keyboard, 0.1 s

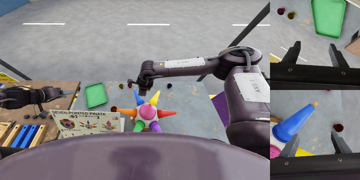R 53 561 358, 0 93 37, 18 -36 91, 70. L -402 471 270, 26 80 55, -91 39 -14, 62. Base. Head 0 57. Camera 1559, 0 84 54, 100 0 0

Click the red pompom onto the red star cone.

R> d8 f7 w12 i1 e7 j2
